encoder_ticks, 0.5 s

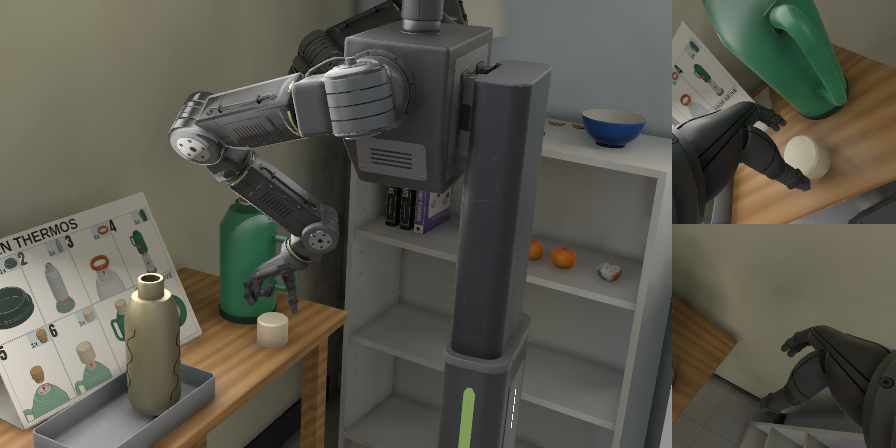R joints 134 70 -146 134 53 -62 83, 446 -283 343, -1 0 -100, 98 -17 -1, 68, tips 12 -1 105, 20 79 105, 5 80 105, -8 34 55, -18 33 50. L joints 77 -7 -144 111 27 -81 149, 314 -11 79, 1 1 -100, -100 0 -1, 76, tips 13 5 105, 20 -83 106, 5 -84 105, -8 -34 56, -18 -33 50. Torso joints 848. Base. Camera -392 1389 828, 36 -87 -35, -92 -40 4
3578,2840,391,3574,2649,1348,2994,68,12,-1,105,20,79,105,5,80,105,-8,34,55,-18,33,50,2922,1973,410,3312,2354,1123,3746,76,13,5,105,20,-83,106,5,-84,105,-8,-34,56,-18,-33,50,848,0,0,2048

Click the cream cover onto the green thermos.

3578,2840,392,3574,2650,1348,2994,68,12,-1,105,20,79,105,5,80,105,-8,34,56,-18,33,49,2814,2025,435,3224,2274,1129,3674,64,13,-1,105,20,-78,106,5,-76,106,-8,-34,55,-18,-33,51,848,0,0,2048
